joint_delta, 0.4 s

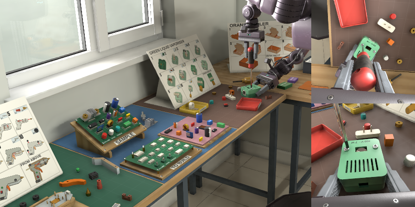R joints 61 46 -121 84 13 25 -125, 454 -67 757, 21 87 -45, 97 -23 0, 66. L joints 106 7 -109 94 -71 14 99, 439 -28 951, 0 -1 -100, 98 21 0, 33. Torso joints 742. Base. Camera -827 1508 1478, 75 -56 -36, -62 -78 -6

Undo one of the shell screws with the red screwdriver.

R502502500502498501501490 L489494504496492495964490 T499 B500500500
